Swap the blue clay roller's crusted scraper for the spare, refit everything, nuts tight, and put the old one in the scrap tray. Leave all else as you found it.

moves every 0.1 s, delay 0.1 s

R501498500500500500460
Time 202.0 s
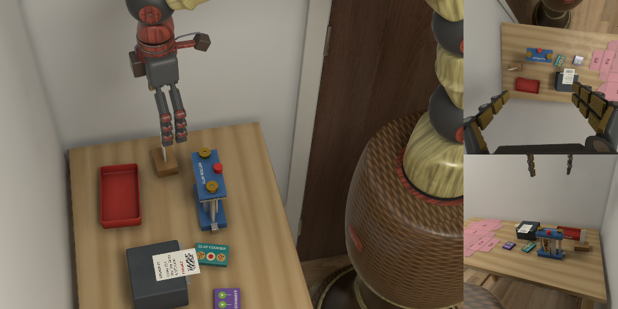C551 R472750473500600500533500406132e571647476

R504503501500506500460
R510511503500516500460
R517520505500528500500
R521527507500538500460
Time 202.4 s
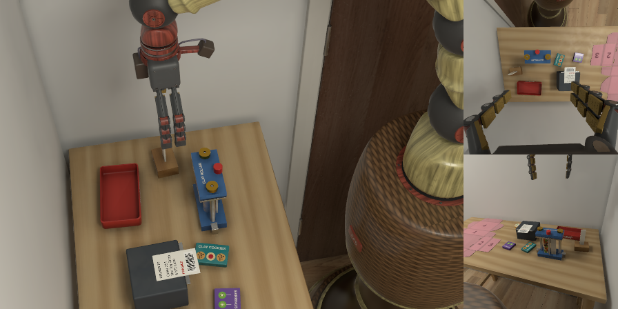C551 R475755475500600500512500401121e573647477

R524531508500543500460
R524532508500544500460
R525532508500545500460
R524532508500545500460
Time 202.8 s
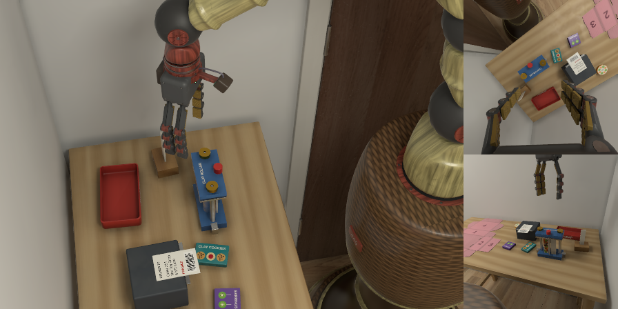C551 R484769478500600500450500413084e575647478

R524532508500545500460
R524532508500545500465
R522529507500541500500
R519525506500535500500
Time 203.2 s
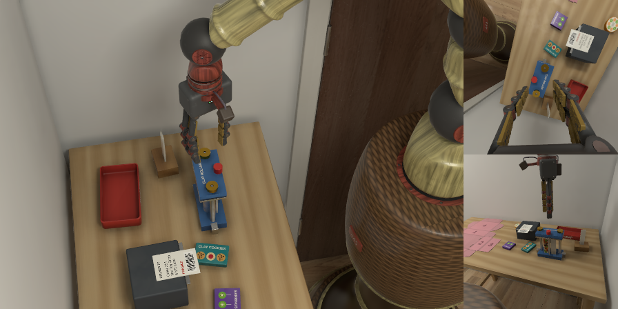C551 R493783481500600500408500460048e575648479

R513519504501524500500
R507514502501511500500
R503508500
R502502500
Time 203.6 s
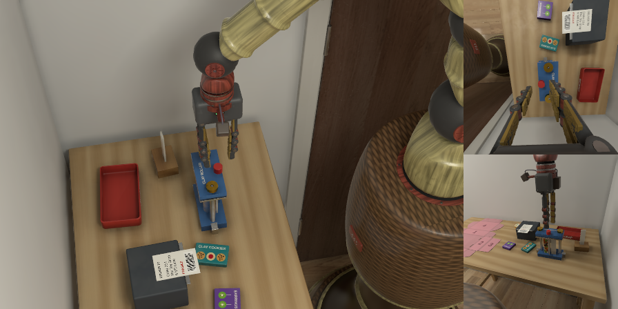C551 R497790482500600500402500481040e573650479

hold
hold
hold
hold
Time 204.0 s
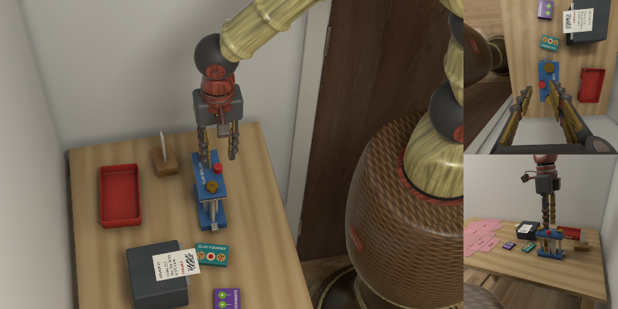C551 R497790482500600501402500481040e574650479

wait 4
R502497500
hold
hold
hold
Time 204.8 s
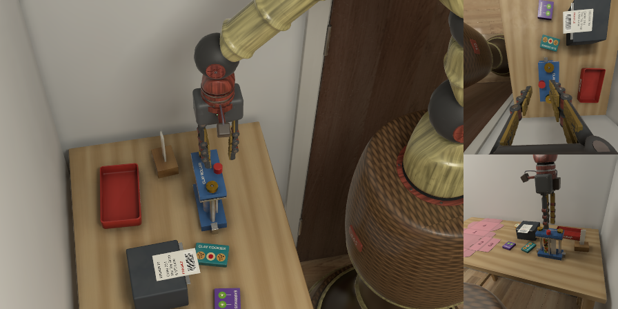C551 R497790482500600501402500481040e574649479

R501501500
R499511500
R498521500499500500500
R499522500
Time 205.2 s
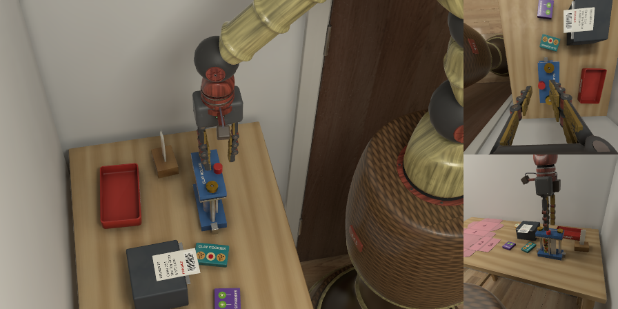C551 R496794482500600500402500481040e570651479

R501516500
R502508500
hold
hold
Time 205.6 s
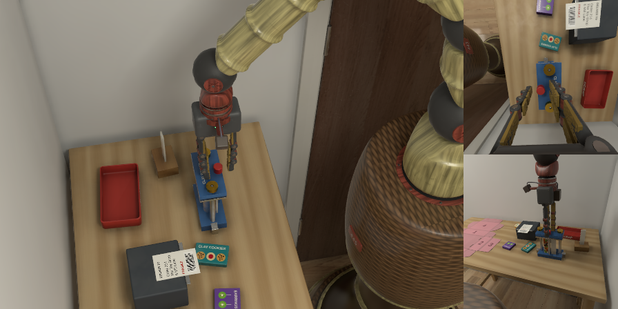C551 R496799482500600500402500481040e567653480

R501498500500500500460
hold
hold
hold
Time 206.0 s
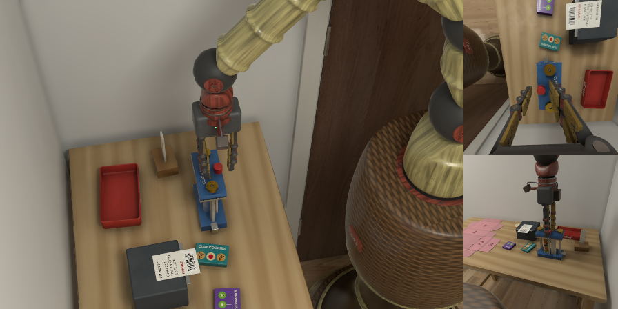C551 R496799482500600500402500481040e567653480

R501498500
hold
hold
hold
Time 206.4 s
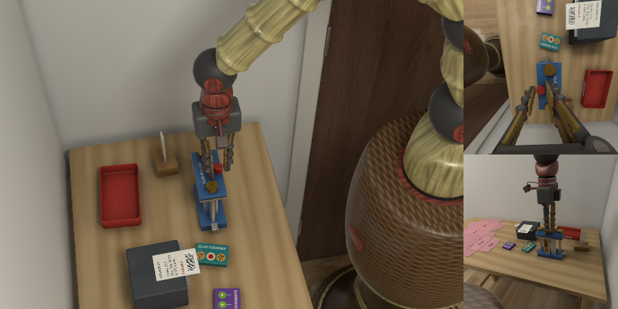C551 R496799482500600500402500481019e567653480

hold
hold
hold
hold
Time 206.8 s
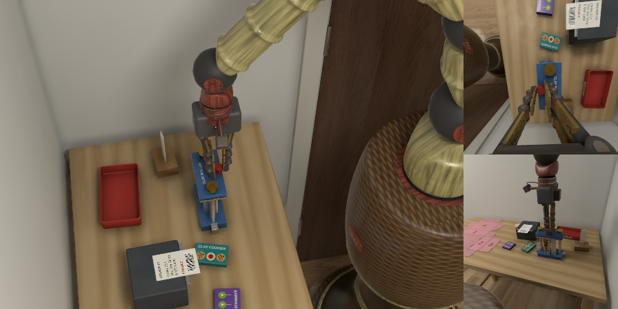C551 R496799482501600500402500481018e567653480

hold
hold
R501492500
R501485500
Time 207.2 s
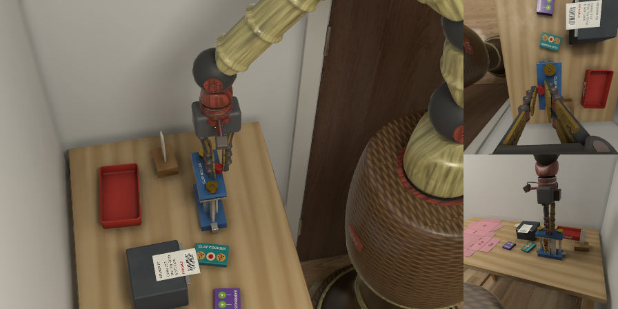C551 R496799482501600500402501481017e567653480

R501479500
R502481500
R505484500500503500500
R509488501500507500500
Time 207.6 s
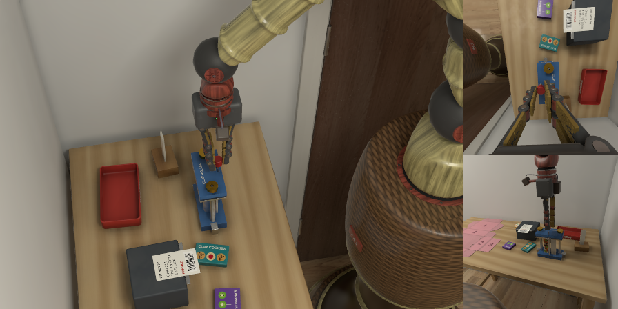C551 R497791482500600500402500482017e573650479

R514492503500512500500
R518496504501516500500
R520507504501518500500
R519519503500517500500
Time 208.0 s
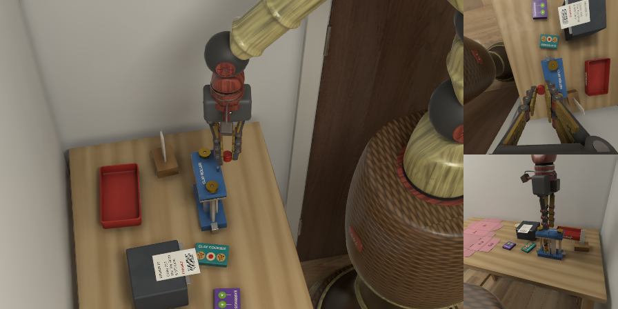C551 R503791484499600500400499503017e578648480

R518534503500515499500
R515544503500513500500
R515550503500512500500
R515549503500512501500
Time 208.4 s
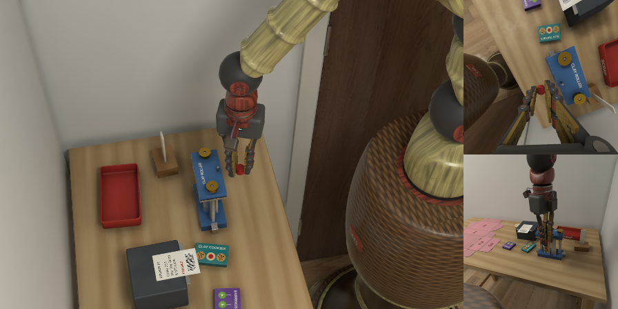C551 R509808485501600500403501523017e569654481

R515547503500511501500
R513545502501510501500
R510537502501508501500
R507528501500506501500
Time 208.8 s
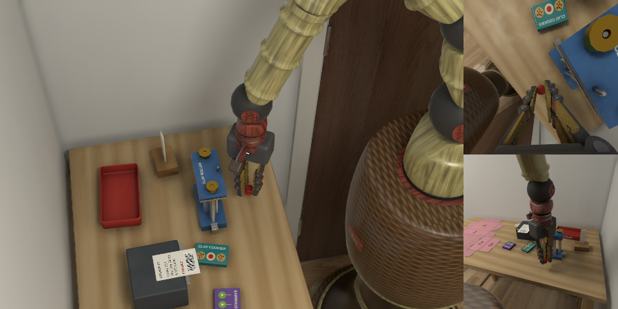C551 R514828486500600500407500537017e557663482

R504517500
R502510500500501500516
hold
R501500500
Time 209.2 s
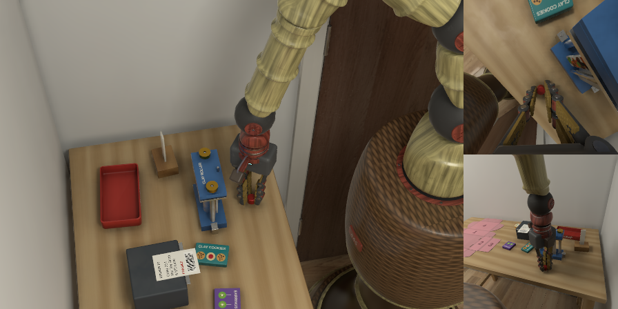C551 R515833486500600500408500540017e553667483

hold
hold
hold
hold
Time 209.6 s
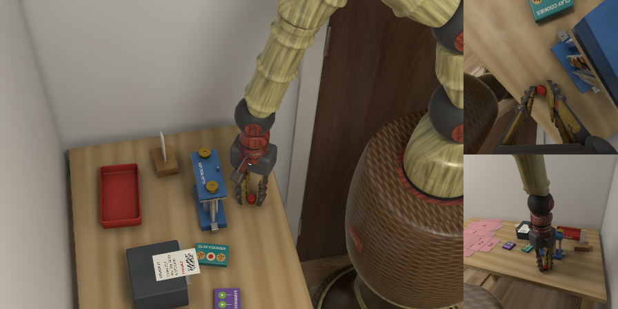C551 R515834486500600500408500540033e553667483

hold
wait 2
R501486500500500500503
R501472500
R501457500
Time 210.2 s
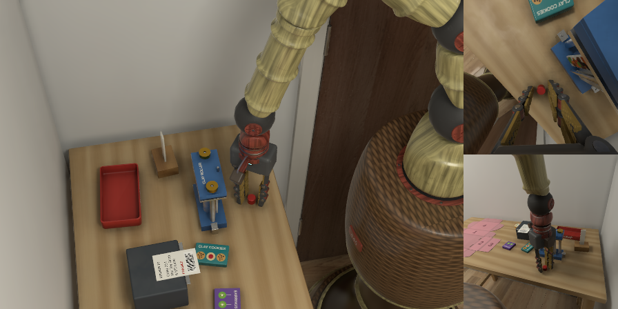C551 R515830486500600500408500539033e557663482

R501450500
R500445499
R498446498500501500500
R491451493500509500500
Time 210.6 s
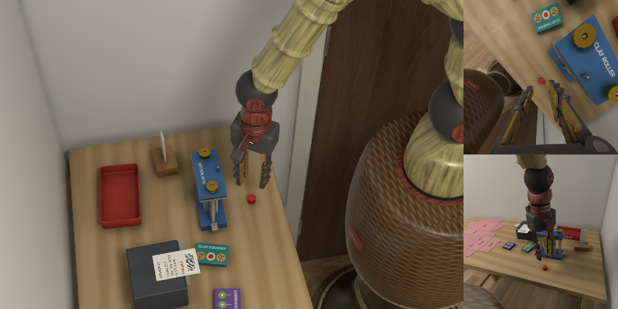C551 R515810486499600500408499540036e574652481

R482458486500520499500
R472470479500531499500
R466482476500538499500
R464490474500541499500
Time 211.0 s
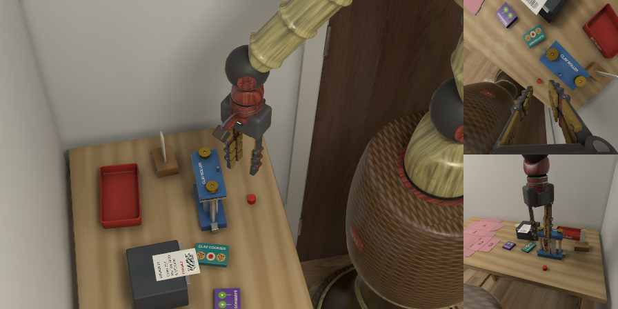C551 R507795479500600501426499567036e576649478

R466495475500540500500
R476503482500529501500
R487510490499516501500
R496513496499507501500
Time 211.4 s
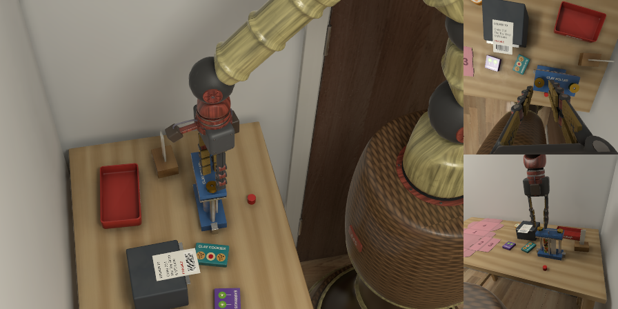C551 R494795470501600501466499594036e568653475

R500511499499502501475
R501506500
hold
hold
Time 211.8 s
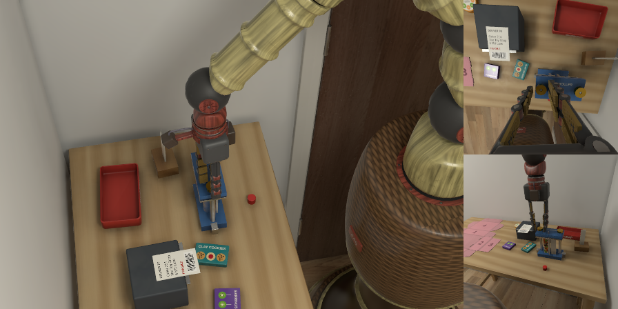C551 R493799470500600500469500595036e566654474

hold
hold
hold
hold
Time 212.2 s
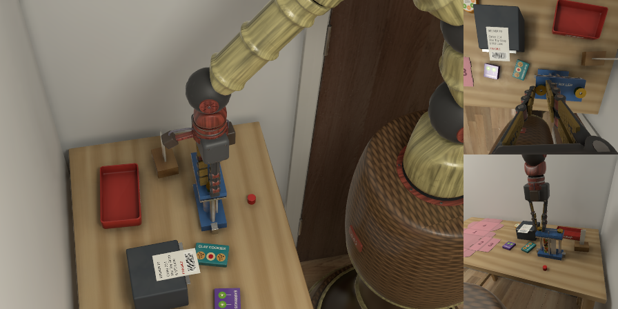C551 R493799470500600500469500595024e566654474

hold
R501498501500475500500
R501498501500450500500
R501498501500439500500
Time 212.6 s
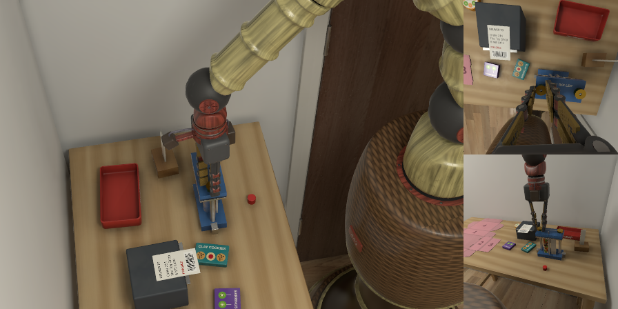C551 R493799470500600500448500585023e566654474

R501498501500439501500
R501498501499438501500
R501498500499438500500
R500498500500438500500
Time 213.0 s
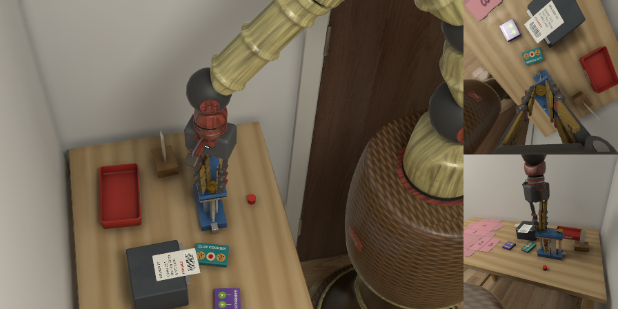C551 R493799470500600500401500513023e566654474

R500498500500438500500
R500498500500438500500
R500498500500438500500
R500498500499438500500
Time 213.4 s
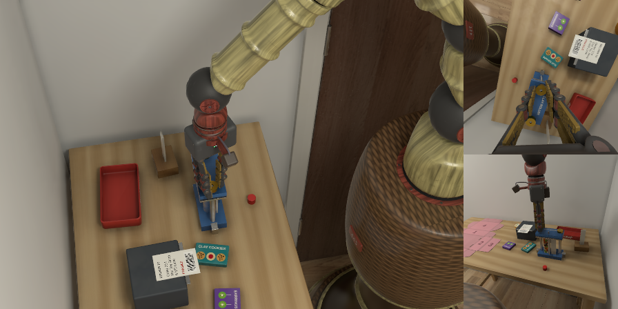C551 R493799470500600500427500431023e566654474

R501498500499438500500
R501498499499438500500
R501498499499438501500
R501498499499439501500
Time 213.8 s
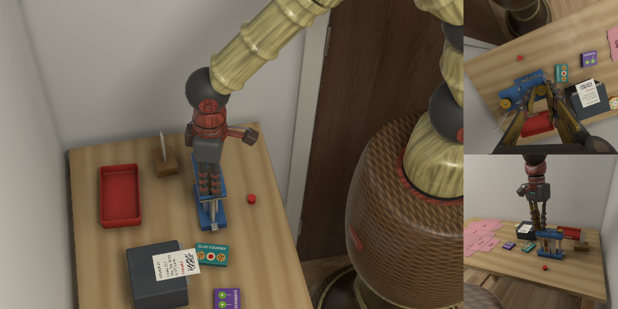C551 R493799470500600500508500400023e566654474

R501498499499439500500
R501498499499438500500
R501498499499438500500
R502498500499438500500
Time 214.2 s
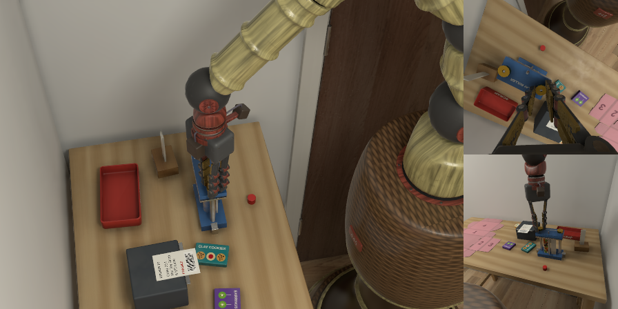C551 R493799470500600500583500444023e566655474

R502498500499438500500
R502498500499438500500
R502498500500438500500
R502498500500438500500
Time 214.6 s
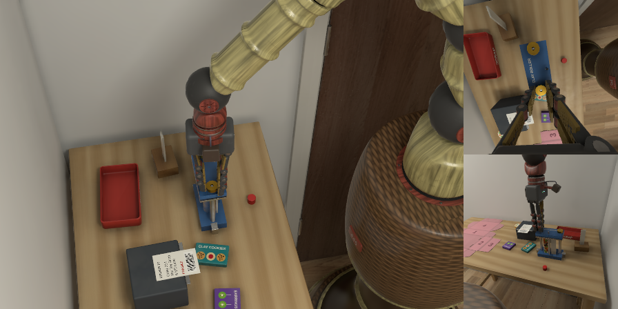C551 R493799470500600500596500529023e566654474

R502498500500438500500
R502498500500438500500
R502498500500442500500
R501498501500463500500
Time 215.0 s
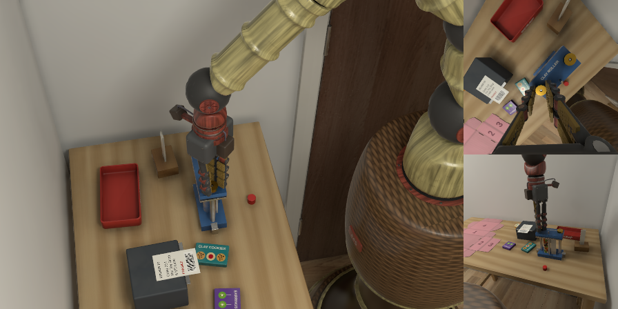C551 R493799470500600500538500593023e566655474

hold
R501498501500498500500
hold
R501498501500500500510
R501498501500500500509
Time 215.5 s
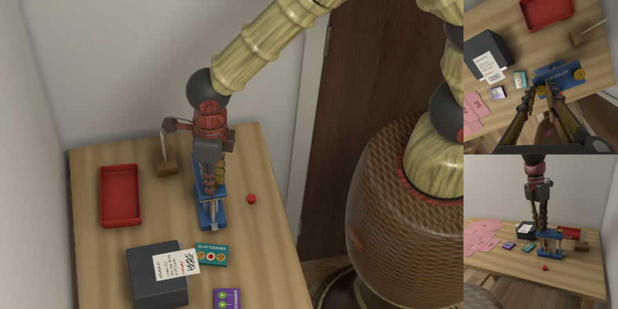C551 R493799470500600500517500599023e566655474

R501498501500504500500
R501498501500524500500
R501498500500547500500
R501499500500560500500
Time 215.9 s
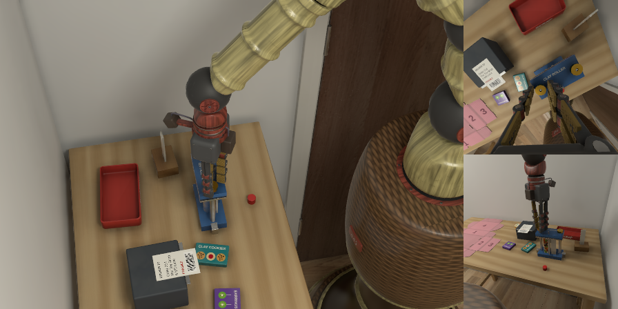C551 R493799470500600500548500588032e566655474

R501499500500562500500
R501499500500562500500
R501498500500562500500
R501498500500562500500
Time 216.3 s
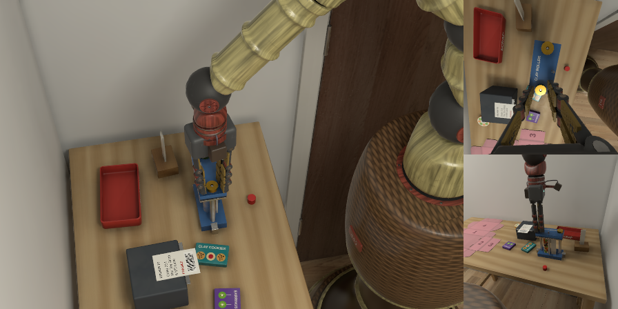C551 R493799470500600500599500517032e566655475

R501498501500562500500
R501498501500562499500
R501498500500562499500
R500499500501562500500
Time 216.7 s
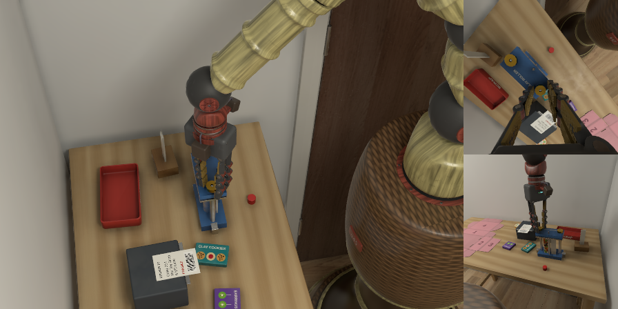C551 R493799470500600499575499434032e566655475

R501499500501562500500
R501498500500562500500
R501498500500562500500
R501498501500562500500
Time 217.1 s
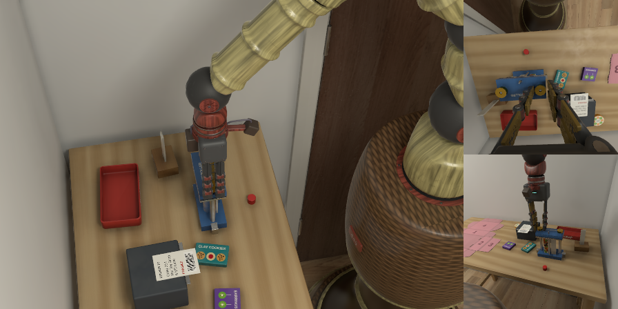C551 R493799470500600500495500400032e567655475

R501499501500562500500
R501499500500563500500
R501499500500563500500
R501498500501562500500
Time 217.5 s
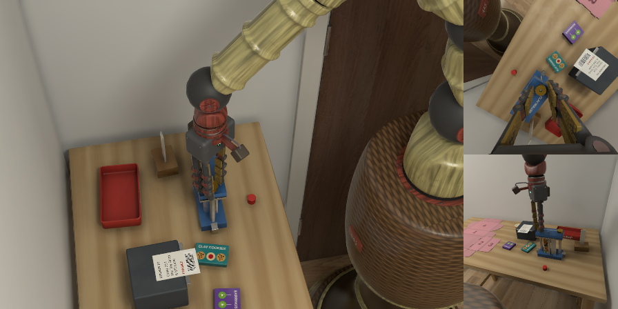C551 R493799470500600500419500442032e567655475

R501498500500562500500
R501498500500562500500
R501498501500562500500
R501499501500562500500
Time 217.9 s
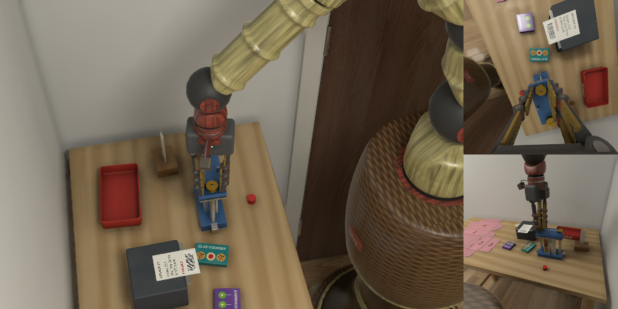C551 R493799470500600500404500527032e567655474

R501499500500562500500
R501499500500562500500
R501498500501558500485
R501498500501537500500
